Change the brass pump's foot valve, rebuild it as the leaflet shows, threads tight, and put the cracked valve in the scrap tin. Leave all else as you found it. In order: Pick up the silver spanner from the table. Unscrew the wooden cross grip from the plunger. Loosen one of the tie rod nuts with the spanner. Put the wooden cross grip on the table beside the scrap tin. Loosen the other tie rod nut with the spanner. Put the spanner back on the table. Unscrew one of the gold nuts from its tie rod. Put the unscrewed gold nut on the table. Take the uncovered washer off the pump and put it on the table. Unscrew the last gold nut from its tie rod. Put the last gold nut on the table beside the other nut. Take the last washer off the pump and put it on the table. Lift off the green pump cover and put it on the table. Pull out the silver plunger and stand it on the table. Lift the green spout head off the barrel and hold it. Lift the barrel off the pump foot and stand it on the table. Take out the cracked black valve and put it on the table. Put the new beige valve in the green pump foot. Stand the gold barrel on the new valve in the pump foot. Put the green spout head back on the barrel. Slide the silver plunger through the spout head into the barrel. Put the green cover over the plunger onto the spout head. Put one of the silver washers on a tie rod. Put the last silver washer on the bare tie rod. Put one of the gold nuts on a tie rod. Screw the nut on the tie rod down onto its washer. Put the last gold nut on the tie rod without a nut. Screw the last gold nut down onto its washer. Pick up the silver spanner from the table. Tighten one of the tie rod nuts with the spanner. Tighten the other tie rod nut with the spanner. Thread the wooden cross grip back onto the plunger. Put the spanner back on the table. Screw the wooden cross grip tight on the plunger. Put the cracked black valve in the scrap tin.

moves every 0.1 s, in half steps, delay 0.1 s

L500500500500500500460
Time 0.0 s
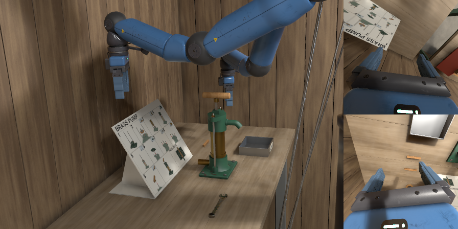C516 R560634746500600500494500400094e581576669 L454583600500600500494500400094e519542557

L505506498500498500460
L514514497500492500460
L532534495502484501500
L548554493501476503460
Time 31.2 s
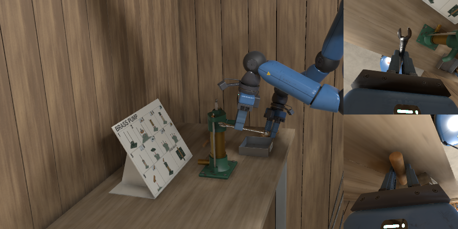C516 R607678743468592479555500417036e657581696 L549618600477597511513492599013e631590563

hold
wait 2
E507499
E528498
E558495
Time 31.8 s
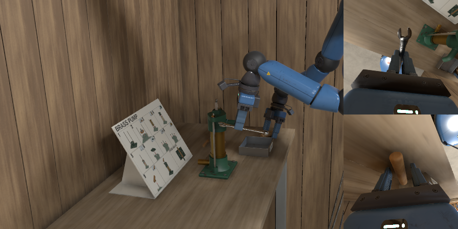C516 R607678743468593479555500417051e657581696 L549618600477597511513492599013e631590563

E591492
E619489
E638488
E644488
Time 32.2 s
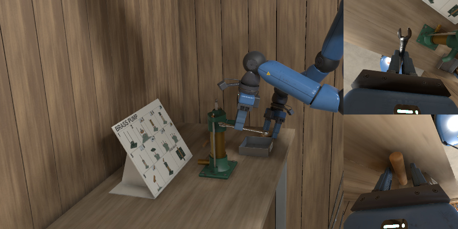C516 R607678743468593479555500417051e657581696 L549618600477597511513492599013e631590563

E638488
E619490
E591492
E555495
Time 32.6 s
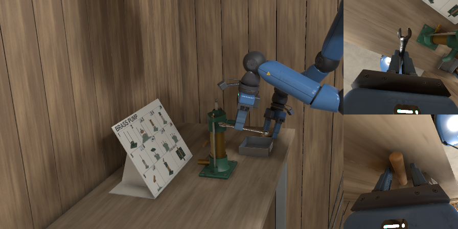C516 R607678743468593479555500417051e657581696 L549618600477597511513492599013e631590563

hold
hold
hold
hold
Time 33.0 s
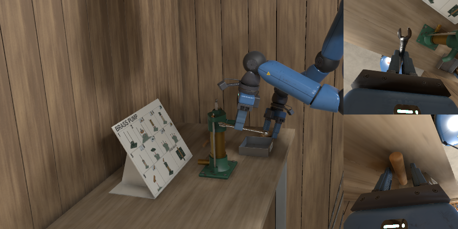C516 R607678743468593479555500417051e657581696 L549618600477597511513492599013e631590563

hold
hold
R500490500 L504498511500502500500
R500478500 L509498529497508499500
R500464500 L515498554494514496500
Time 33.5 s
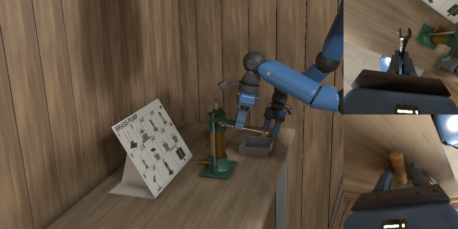C516 R607677743469593479555500417051e658581695 L550618602477597511514492599013e631590563

R500452500 L521496578493520492500
R501452502 L525494595492524490500
R501458508 L528494603492526490500
R502458514 L529494605492526490500
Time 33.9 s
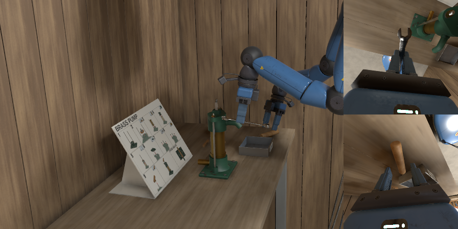C516 R607667743469593479555500417051e661584690 L555617620484598508529497596013e624589569

R503456518 L529496605492526490500
R503464514 L527496605494526490500
R501478508 L524496602494526491500
R500490504 L519498596494524491500
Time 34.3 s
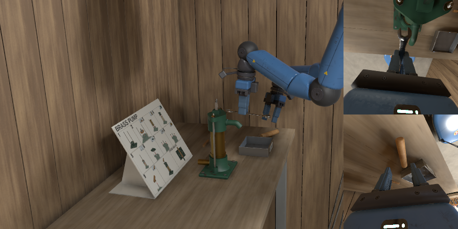C516 R608659746469593479555500417051e661584690 L561617643492600504548500588013e616585582

L512502584496520489500
L498506559496514491500
L486510536498508494500
L481510518
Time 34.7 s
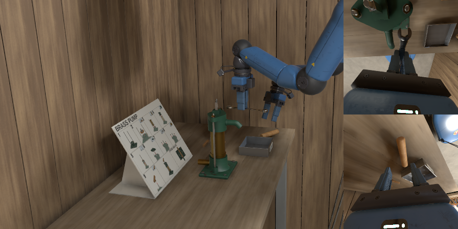C516 R608658747469593479555500417051e661584690 L562618659499600500559500581013e610579596

L480510508
R501498497 L488506503
hold
L500498500
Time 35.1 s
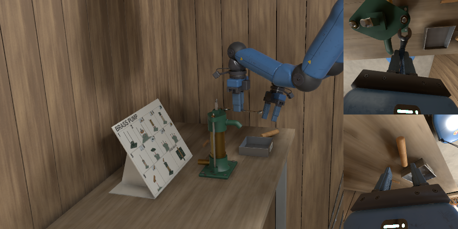C516 R608658747469593479555500417051e661584690 L559620661500600500559500580013e607576599

hold
hold
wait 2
L498498501500502500500
L494500502
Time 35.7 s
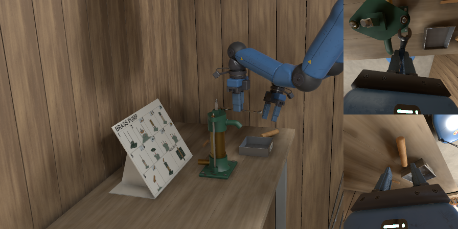C516 R608658747468593479555500417051e661584690 L559620661500600500559500580013e607577598

L493500503500502500500
L493500503
L494498500500498500500
L496498500500494500500
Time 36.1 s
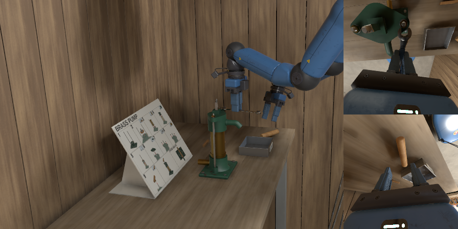C516 R608658747468593479555500417051e661584690 L557620661500600500560500580013e606576599

L496500501500498500500
L493500503500508500500
L492500501500514500500
L491498499
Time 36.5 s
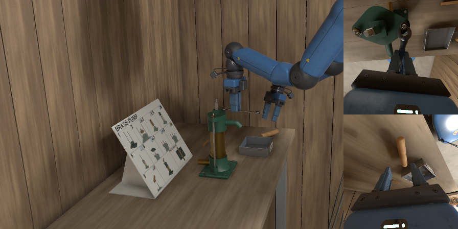C516 R608658747468592479555500417051e661584690 L556620661500600500562500579013e605575600

L492498497
L496498501500496500500
L500498506498490501500
L501498508498488501500
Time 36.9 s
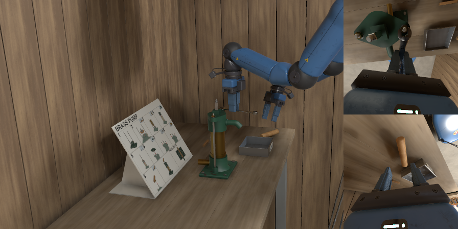C516 R608658747468592479555500417051e661584690 L555620662500600500562500578013e604575600

L501500508500490500500
L498500505502500499500
L496500500502508499500
L492498497500510500500
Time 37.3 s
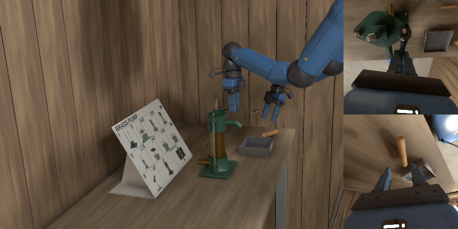C516 R608658747469593479555500417051e661584690 L554620663500600500559500581013e604574601

L494498500500504500500
L495500504500498500500
L497500503
hold
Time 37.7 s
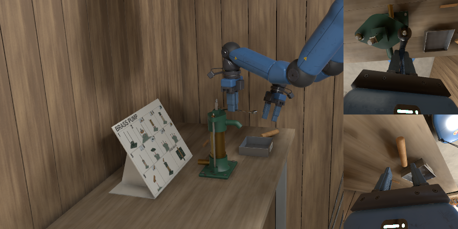C516 R608658747468592479555500417051e661584690 L554620663500600499561500579013e603573601

hold
L500498506500488500500
L504500511500476500500
L506500515500470500500
